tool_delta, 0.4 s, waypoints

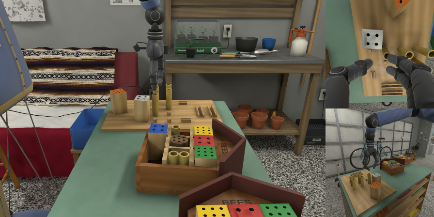R -31 318 1045, -1 100 -1, 11 1 99, 33, tips 0 -28 177, 15 27 178, -15 27 178. Base. Camera 1319, 0 38 92, 100 0 0

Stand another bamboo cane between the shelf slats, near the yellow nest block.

R507521518499499499500t500501500i500500500m500500500 B500500500
